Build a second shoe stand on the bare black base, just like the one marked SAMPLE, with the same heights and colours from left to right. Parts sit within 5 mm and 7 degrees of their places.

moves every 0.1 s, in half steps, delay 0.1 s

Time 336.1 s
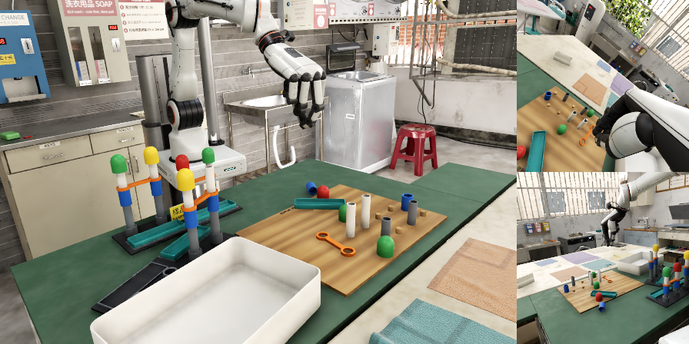C520 R521551477501600500570499429000t522562675i534573678m509573676r486561579l469560571e438477585

R410466442500492503500t499497501i499500500m500503501r500502497l499501498
R410468442500492503500i500499500r500500502l501499502
R411466440500490503500t500499500r500498505l502497505
R411468440501490501500r500498506l502497506
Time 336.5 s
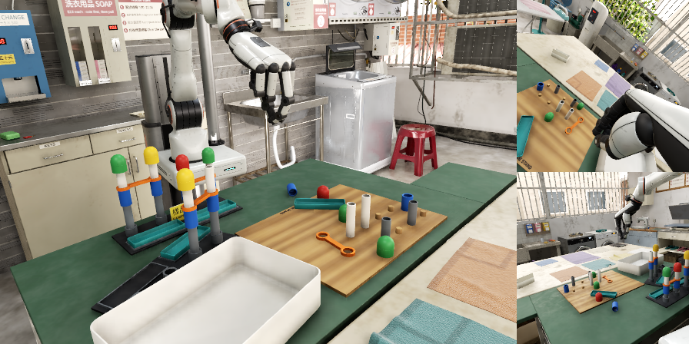C520 R502544464501600500575500434000t521559676i534573678m509576677r486561580l469559572e436478579

R411472440501490501500t501504498i499497498m500498499r500498505l501498505
R407474439500490503500t502514495i498493497m499493497r500499503
R408478440500490503500t502515495i497492497m499492497r500501498l500501498
R407486439500492500500t501507498i499496499m500497499r500501496
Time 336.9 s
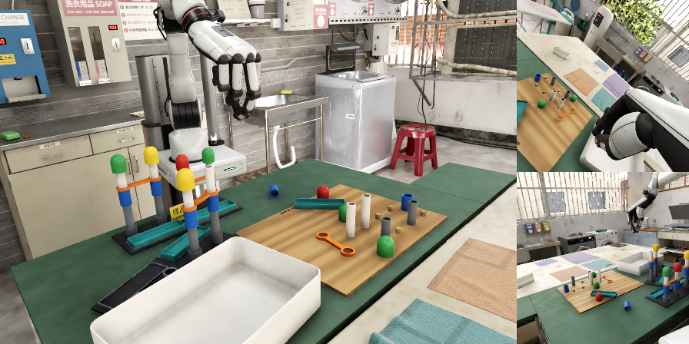C520 R482538451500600501580500440000t521562675i534572678m508574677r486559584l469558576e434482568

R408496440500492500500t500498501i499500500m500501501l501501497
R408504440501490501500i500501500r499501499l501501499
R411514440501492501500i500500499m500501500r500500501l501500501
R413530441501492501500i500499500r500499503l501499503
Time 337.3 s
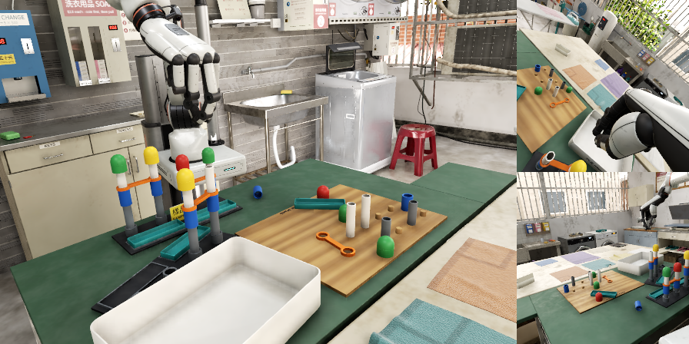C520 R462539437501600501584500446000t520560676i534573678m508575678r486560581l469559574e429489553

R414542443500492503500r500499503
R421558447500494503500m500499500r500499503l500499502
R431568453500496500500t501501500
R440580461500496500500i499498499l501500501
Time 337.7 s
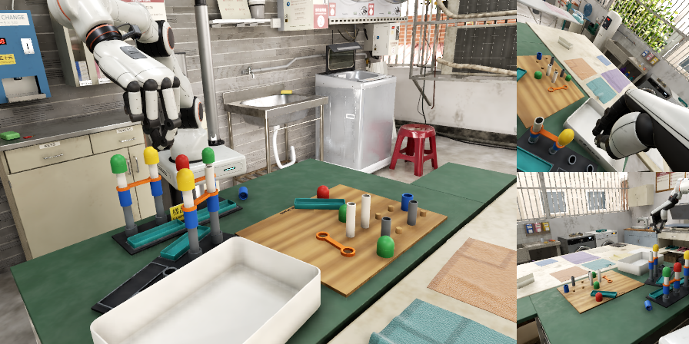C520 R444551426501600502587500450000t521559676i534573678m508575678r486559585l469557577e422501539

R449588467499496501500l501500501
R458594472
R465600476499498501500
R472604483
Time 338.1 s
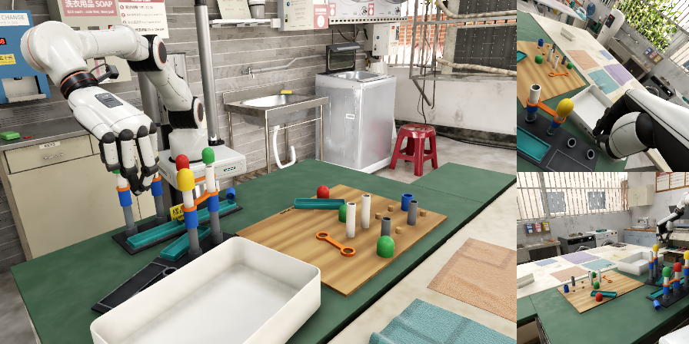C520 R434572419500600502588501453000t521559676i533573678m508575678r486559586l470557578e418509532

R480608487
R484608491
R487606493
R493600496
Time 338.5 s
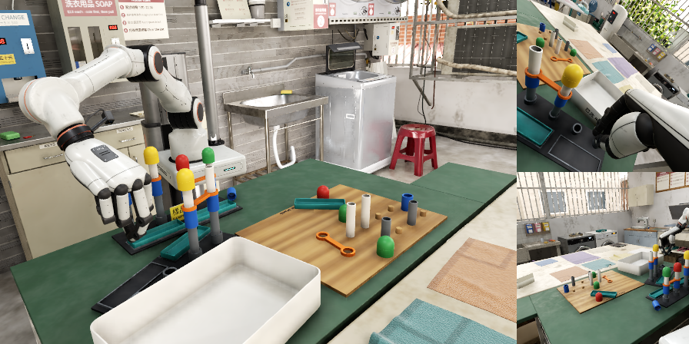C520 R430596416500600502588501453000t521559676i533573678m508575678r486559586l470557578e416516527

R496588499499498501500
R499568501
R501548501
R501524501
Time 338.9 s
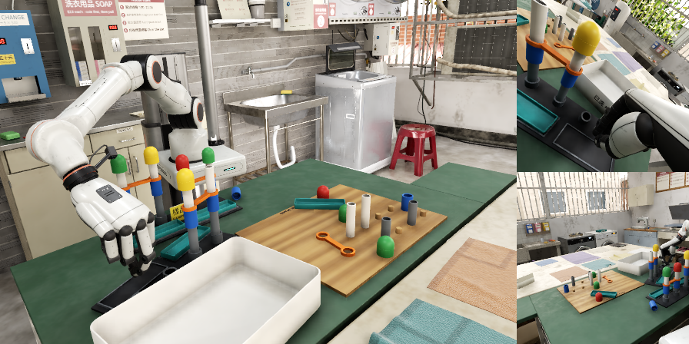C520 R430612416500600502589501454000t521559676i533573678m508575678r486559586l470557578e415521524

R500504503
R500496503499500499500
hold
hold
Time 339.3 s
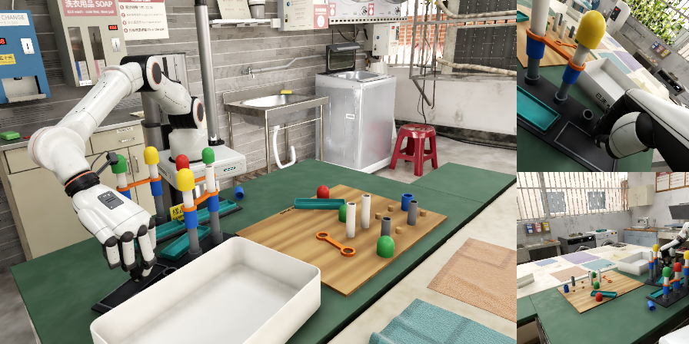C520 R430613416500600502589501454000t521559676i533573678m508575678r486559586l470557578e415521524

hold
hold
R504498504
hold
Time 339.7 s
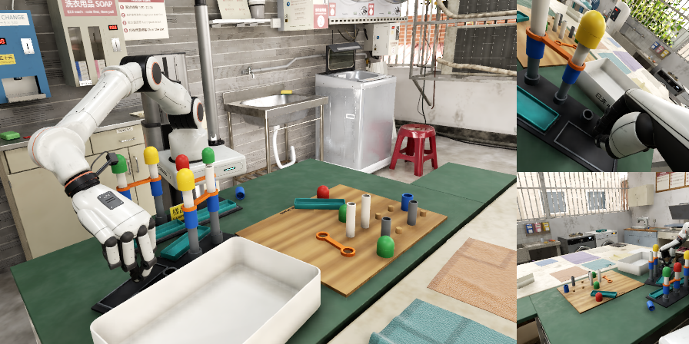C520 R430613416500600502589501454000t521559676i533573678m508575678r486559586l470557578e415521524

hold
R502496504
hold
R500498503
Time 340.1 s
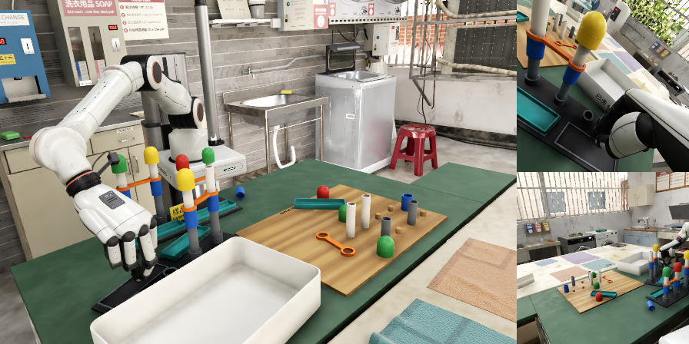C520 R431613416500600502589501454000t521559676i533573678m508575678r486559586l470557578e415520525

R500486503t501501500i500499500m501500500r500500501
R502454504500502500500t501496500i500504500m501505500r500500503l500500502
R505420507t501489501i501511501m500510501l501498504
R510400509500502500500t500486501i501513500m500512500r500500503l501498504
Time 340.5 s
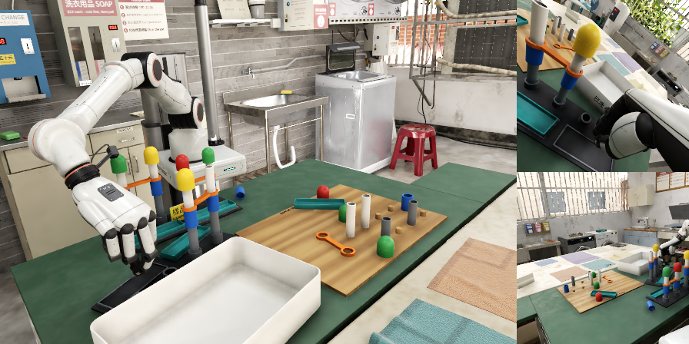C520 R431604417500600501588500453003t521555676i534578678m509580678r486559588l470556580e416517527

R516394515500504500500i500510500r500500503l501498504
R525392520500504500500r499500503l500500503
R532396527500506500500r499500503
R540402534500508500500r500499502
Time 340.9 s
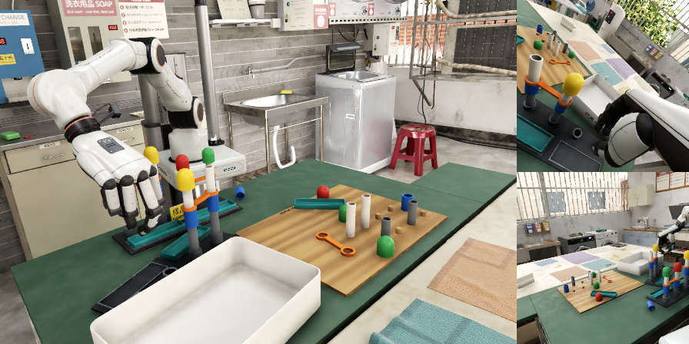C520 R436581420500600501586500450021t521545677i534587678m509588678r486558592l470555584e419506534

R550406540500510500500
R559412548499512499500r500499501
R565426554499514499500
R570436556499518499500
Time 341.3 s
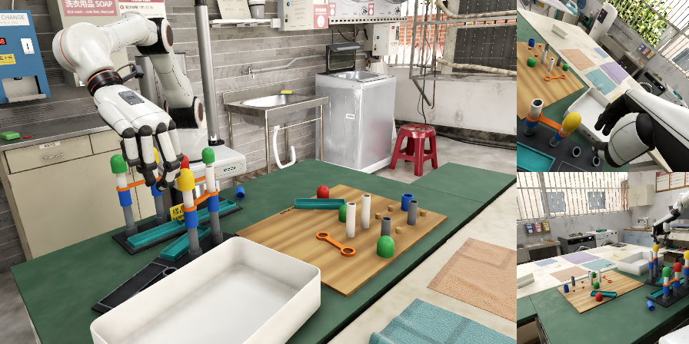C520 R448563429501600499581499442022t521545677i534587678m509588678r486557594l470555584e424492548

R575444561499520499500
R581452566499522499500
R582460567496524499500
R586470569496526499500
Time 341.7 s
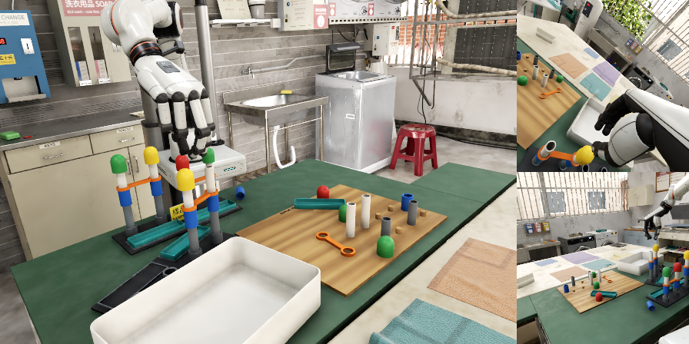C520 R465553442501600497570497429022t521545677i534587678m509588678r486557594l470555584e430482567

R585476570497528497500
R586482569497530497500
R585488567497528497500
R579494565497526497500
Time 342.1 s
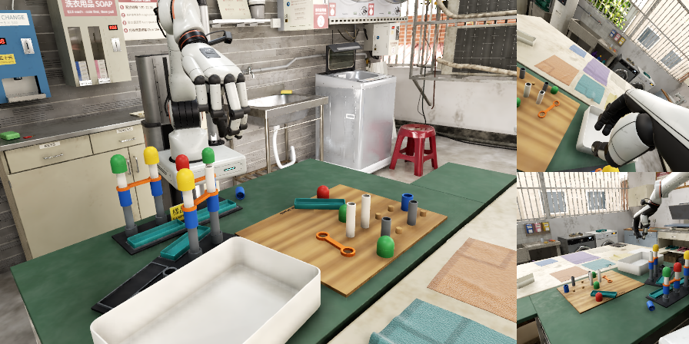C520 R484549456501600494552495415022t521545677i534587678m509588678r486557594l470555584e433477585

R576496562497526497500
R575500561497526497500
R575504561497526497500
R579508562497528497500
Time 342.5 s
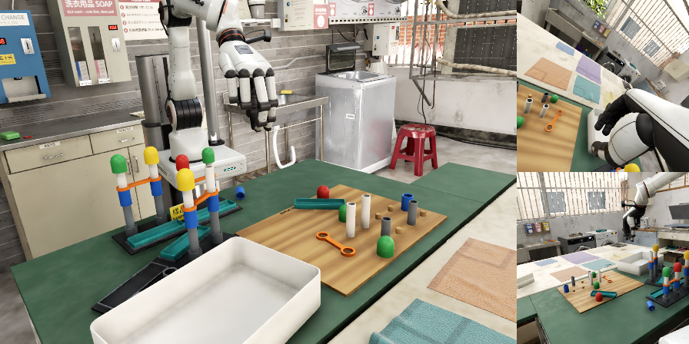C520 R501550469501600491534491406022t521545677i534587678m509588678r486557594l470555584e432476593

R582510564497528497500
R582520564499528499500
R583526563499528499500
R583534563499526499500
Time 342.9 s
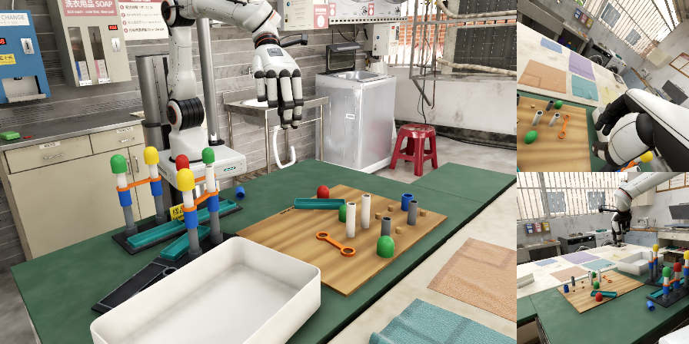C520 R520554483500599488513488402022t521545677i534587678m509588678r486557594l470555584e436476593

R579540562499522499500
R578552560499522499500
R575560558500520500500
R566570552501516499500
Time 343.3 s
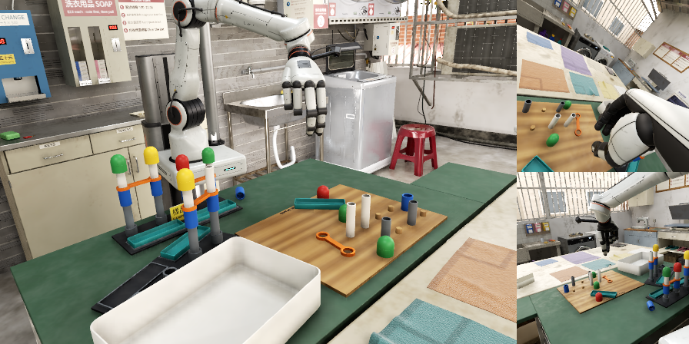C520 R537564495498599486496486401022t521545677i534587678m509588678r486557594l470555584e448478589

R559580546501512499500
R550588540501510499500
R542592534501508499500
R531596526499506499500
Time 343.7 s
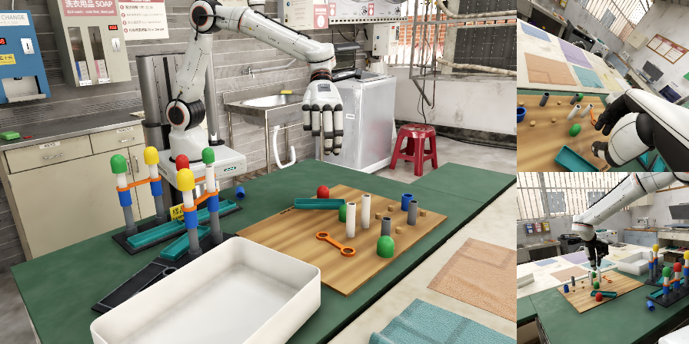C520 R549583504497599486487485402022t521545677i534587678m509588678r486557594l470555584e462484586

R524604522500504497500
R516600515501504499500
R510592509
R504574504
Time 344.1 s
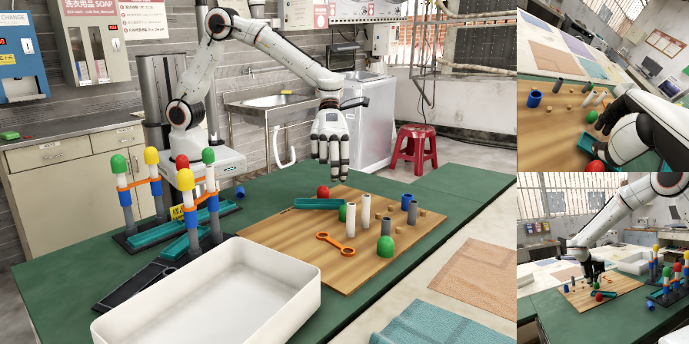C520 R553605507496599485484485402022t521545677i534587678m509588678r486557594l470555584e474491583

R499556501
R497530503
R496512502
hold
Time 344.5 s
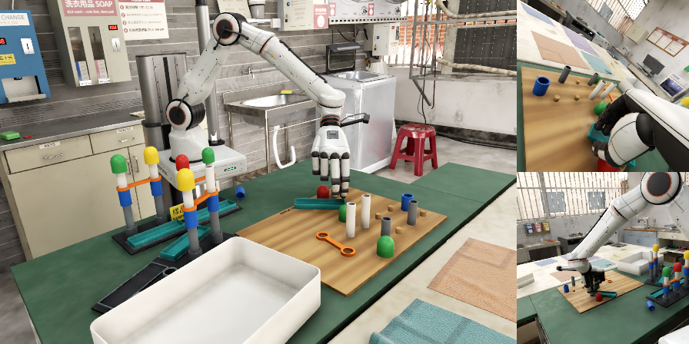C520 R553614508497599486484485402022t521545677i534587678m509588678r486557594l470555584e478493581

hold
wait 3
R496498499
hold
hold
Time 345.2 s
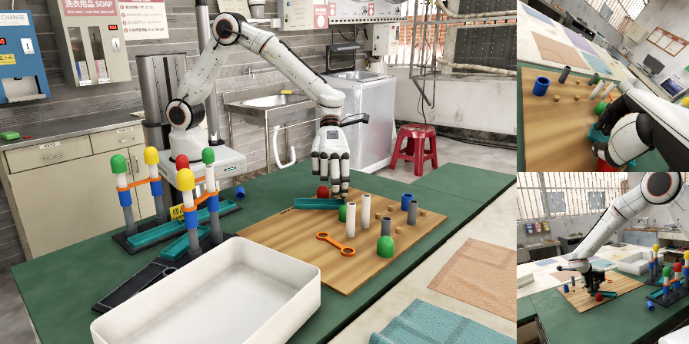C520 R553614507497599486484485402022t521545677i534587678m509588678r486557594l470555584e477493581

R497492500
R493472502
R485450502
R462442506
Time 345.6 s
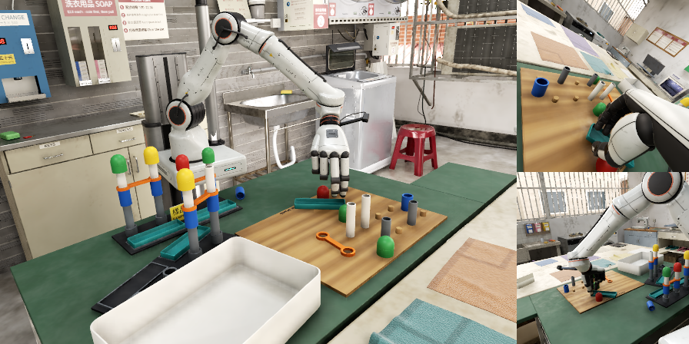C520 R553610507497599485485485402022t521545677i534587678m509588678r486557594l470555584e474491583

R440450510500502500500
R425478510
R421506512
R440534510
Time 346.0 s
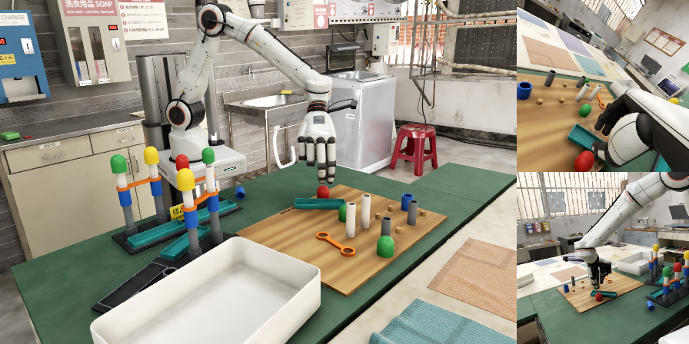C520 R540602509497599485484485402022t521545677i534587678m509588678r486557594l470555584e462483586

R462548506499500501500
R482546502
R492534500
R497518500
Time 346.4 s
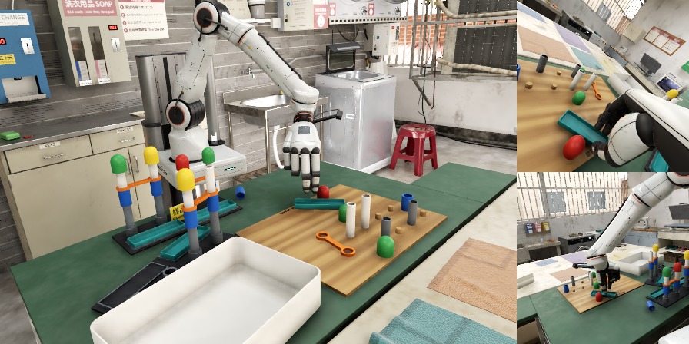C520 R533611511497599485484485402022t521545677i534587678m509588678r486557594l470555584e464484585

R497504500
hold
hold
R499512501
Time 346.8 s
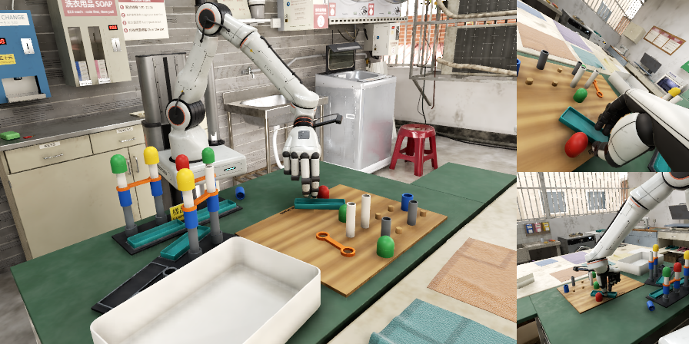C520 R532613511497599485484485402022t521545677i534587678m509588678r486557594l470555584e464485585

R499524501
R499526501
R497518500
R496510502
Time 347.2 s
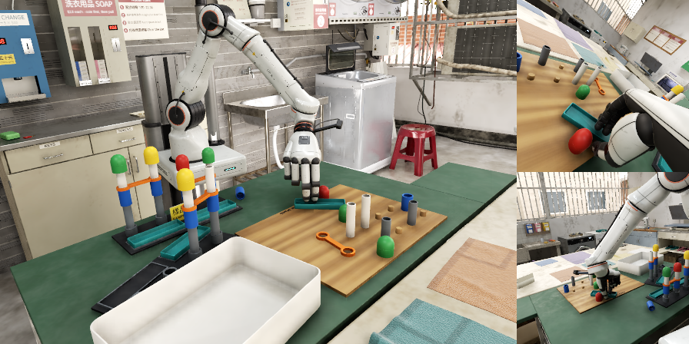C520 R533618511497599485484484403021t521545677i534587678m509588678r486557594l470555584e467486584

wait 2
Rt501499500
Rt501502500i500497500m500498500
Rt500505500i500495500m500495500
Ri500494500
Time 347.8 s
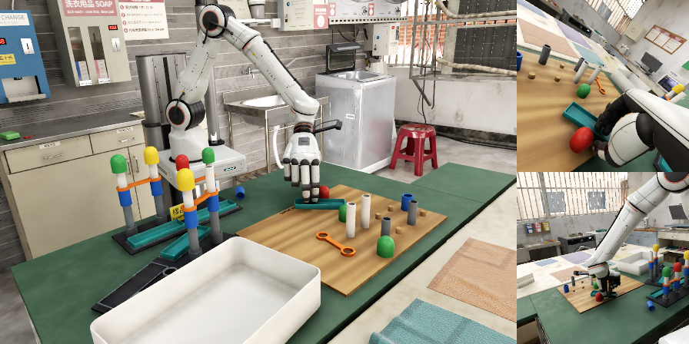C520 R533618511497599485484485402019t521546677i534586678m509587678r486557594l470555584e467486584

Rt500505500i500494500m500495500
Rt500506500i500494500m500495500
Rt500506499i500494499m500495500
Rt500507499i500494499m500495500
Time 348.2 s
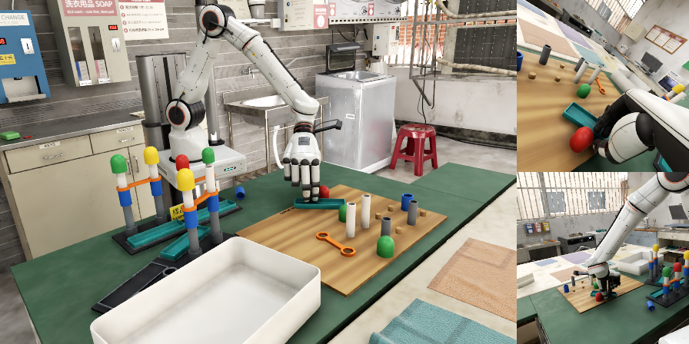C520 R533618511497599485484485402007t521551677i534578678m509580678r486557594l470555584e467486584

Rt500506500i500496500m500495500
Rt500501500i499500500m499500500
Rt501509496i498496498m499498498r500500498l500501499
Rt502518493i498492496m499494496r500500496l501500496
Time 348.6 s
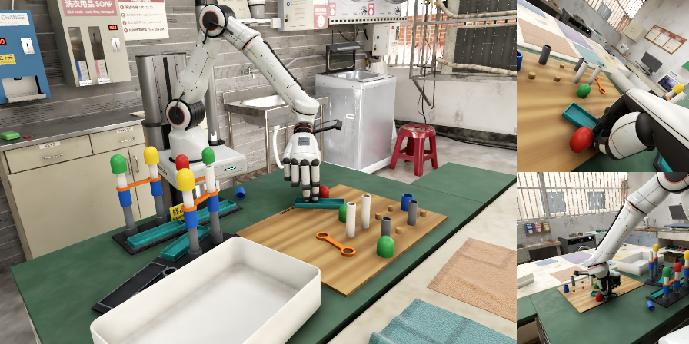C520 R533618511497599485484485402001t521553677i534576678m509576678r486557594l470555584e467486584

Rt503524491i497488495m500490495r500500496l501501496
R499494499r500500496l501501496
R497470500r500500496l501501496
R496440499r500501496
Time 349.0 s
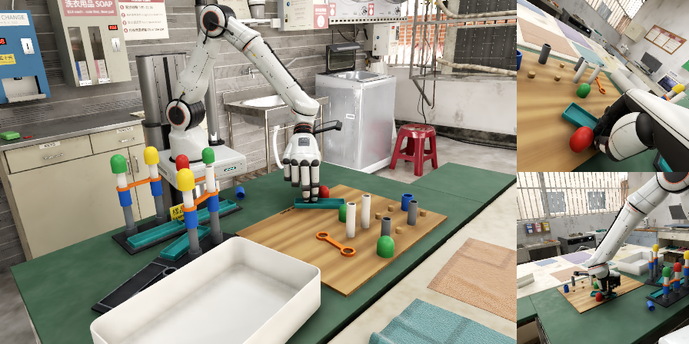C520 R532618511497599485484485402000t521557676i533575678m509575677r486557588l470557579e466486584

R493412496r500501496l500501497
R490394493500498500500r500501496l500501497
R484388491500496500500
R478388485500496500500r500501497l500501497
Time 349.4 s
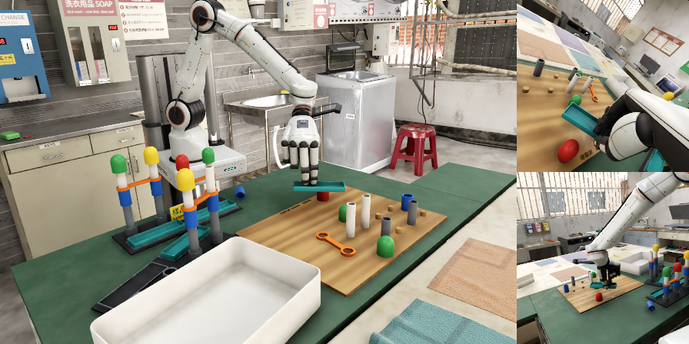C520 R531598510497599485485484402000t521557676i533575678m509575677r486558583l470558575e453480589

R474392478500496500500
R468394473500494500500m499490495r499502498l500501498
R459398468500492500500
R453402462500490500500
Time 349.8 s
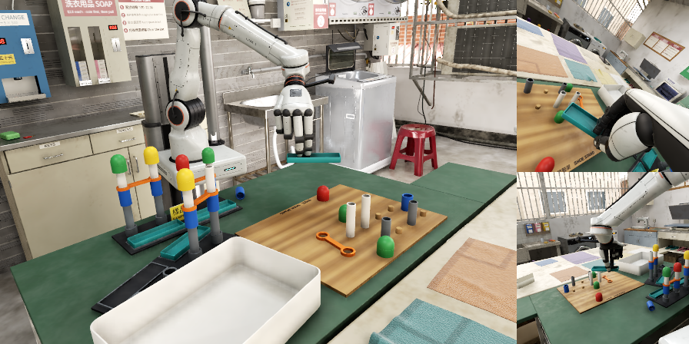C520 R525575505498599485489485402000t521557676i533575678m509575677r486560580l469559572e439476595

R446412458499488501500r500502499
R440418453499486501500
R434424448500484500500
R431428442499482499500
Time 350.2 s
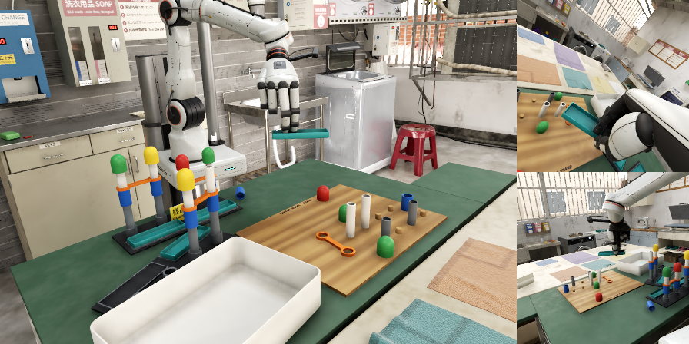C520 R514557495499599485500485401000t521557676i533575678m510575677r486561580l469559572e428475601

R424436438497478500500
R424446438497476500500
R424456438497476500500
R425462439497476500500
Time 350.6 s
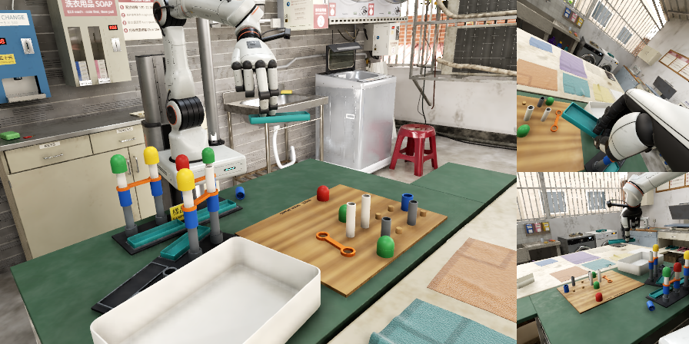C520 R498544482502599486517486402000t521557676i533575678m510575677r486561580l469559572e424475606

R428470442499478499500
R428474442499478499500
R431480445499476501500
R431480442499476501500
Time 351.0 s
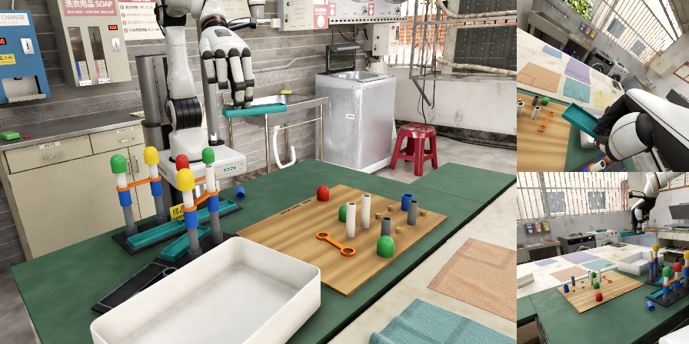C520 R483538470505599487534486407000t521557676i533575678m510575677r486561580l469559572e427475604

R431482442497476500500
R427486441499474499500
R418490433500470500500
R413498426500470500500
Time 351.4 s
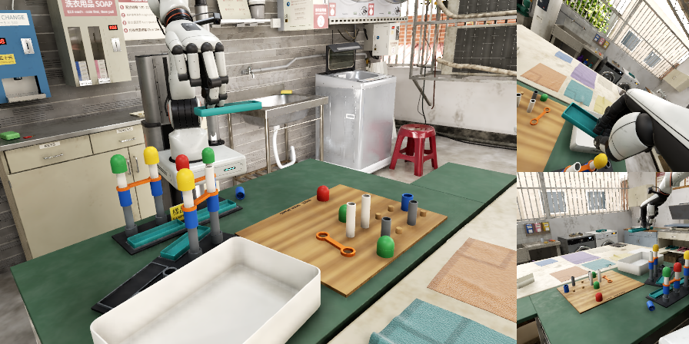C520 R467534457508599488552485416000t521557676i533575678m510575677r486561580l469559572e429476590

R415506427500470500500
R416516431500472500500
R415524430500472500500
R419538434500474500500
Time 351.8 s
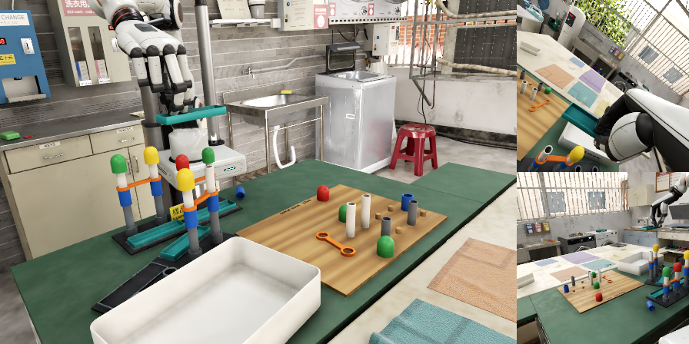C520 R449536441511599490569485430000t521557676i533575678m510575677r486561580l469559572e424482567

R424548435500478500500
R430562441500480500500
R437572447500482500500
R444582454500486500500
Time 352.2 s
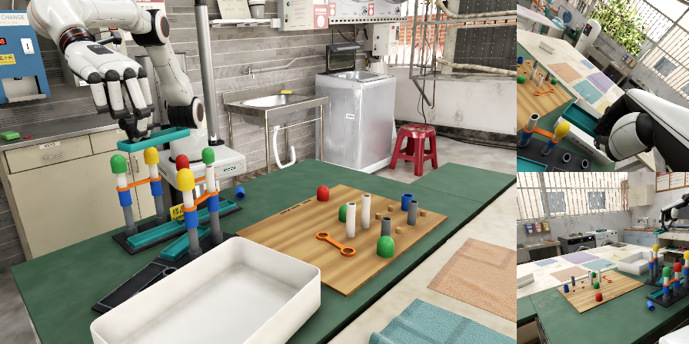C520 R433548428513599493581485443000t521557676i533575678m510575677r486561580l469559572e415495546

R452590461500490500500
R459598468499492501500
R468600473497494500500
R474602478497494500500
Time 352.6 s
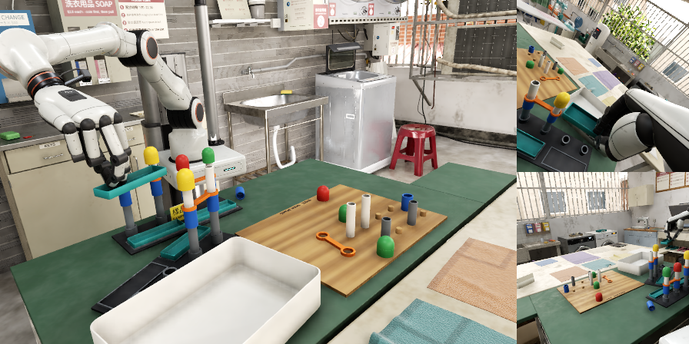C520 R422568419514599494585485450000t521557676i533575678m510575677r486561580l469559572e410508534

R479602484
R484608488500498500500t502521492i498489496m498490495
R488608492500498500500
R491600495499498501500
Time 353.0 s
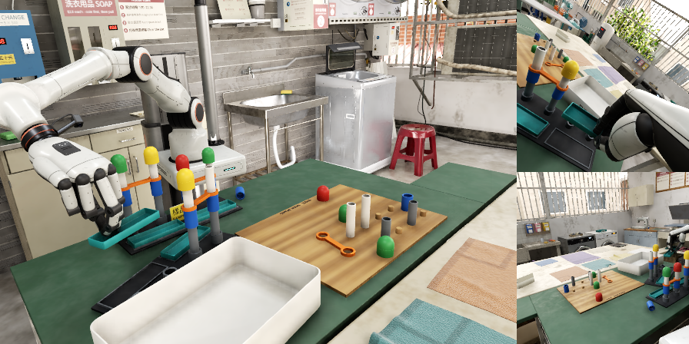C520 R418592415514599495587485452000t521556676i533575678m509575677r486561580l469559572e406518528

R496592496499498501500
R499572499
R499556501
R500528503
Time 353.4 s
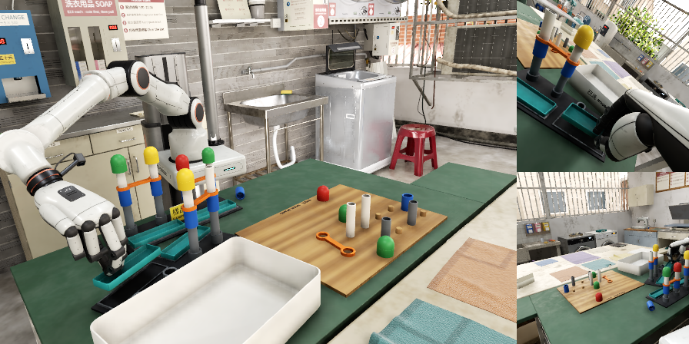C520 R417611414514599495587485454000t521556676i533575678m508575677r486561580l469559572e405525524

R500510503
R500496503
hold
hold
